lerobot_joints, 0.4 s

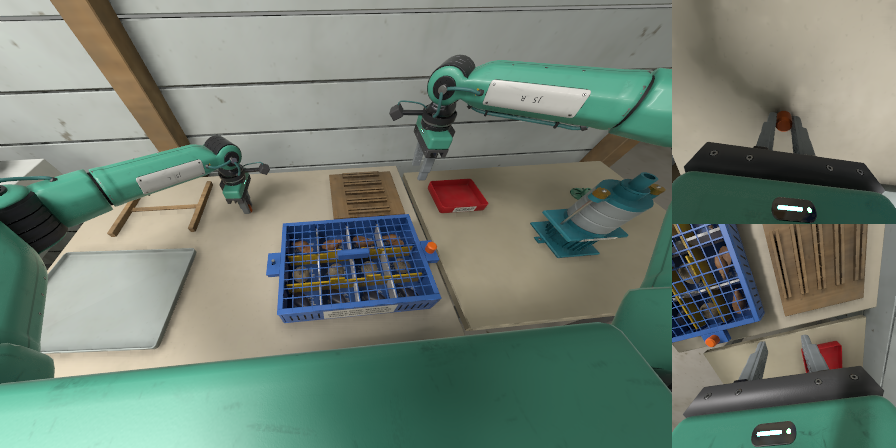R joints 109 49 -107 102 -79 85 -36, 588 -272 197, 0 -1 -100, 100 -6 0, 50. L joints 81 39 -95 84 -96 79 -47, 658 243 20, 0 1 -100, -100 5 0, 23. Torso joints 592. Base. Camera 128 -7 577, 61 -6 -79, -9 -100 0
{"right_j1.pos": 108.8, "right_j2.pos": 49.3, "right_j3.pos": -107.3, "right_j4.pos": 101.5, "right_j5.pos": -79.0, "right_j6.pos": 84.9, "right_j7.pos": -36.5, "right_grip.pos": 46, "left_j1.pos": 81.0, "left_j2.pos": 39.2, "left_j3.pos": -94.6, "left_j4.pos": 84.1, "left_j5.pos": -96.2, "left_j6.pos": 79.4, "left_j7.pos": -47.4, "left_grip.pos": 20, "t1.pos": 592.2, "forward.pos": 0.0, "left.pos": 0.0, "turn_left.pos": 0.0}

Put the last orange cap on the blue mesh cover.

{"right_j1.pos": 108.8, "right_j2.pos": 49.3, "right_j3.pos": -107.3, "right_j4.pos": 101.6, "right_j5.pos": -79.0, "right_j6.pos": 84.9, "right_j7.pos": -36.5, "right_grip.pos": 46, "left_j1.pos": 85.4, "left_j2.pos": 40.4, "left_j3.pos": -92.4, "left_j4.pos": 86.5, "left_j5.pos": -93.5, "left_j6.pos": 84.6, "left_j7.pos": -46.8, "left_grip.pos": 12, "t1.pos": 592.2, "forward.pos": 0.0, "left.pos": 0.0, "turn_left.pos": 0.0}
